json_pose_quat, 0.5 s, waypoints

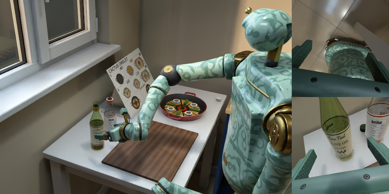R 626 -220 882, 70 -57 -42, -63 -77 0, 105. L 377 165 709, 0 0 -100, 0 -100 0, 110. Base. Camera 442 931 1662, 1 -89 -46, -100 -4 4
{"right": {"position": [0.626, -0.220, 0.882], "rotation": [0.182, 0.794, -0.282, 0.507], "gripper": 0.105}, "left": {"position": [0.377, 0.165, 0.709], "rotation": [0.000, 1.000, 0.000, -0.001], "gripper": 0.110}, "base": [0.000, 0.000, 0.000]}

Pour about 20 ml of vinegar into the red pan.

{"right": {"position": [0.569, -0.299, 0.887], "rotation": [0.169, 0.800, -0.264, 0.511], "gripper": 0.096}, "left": {"rotation": [0.000, 1.000, 0.000, 0.000]}}
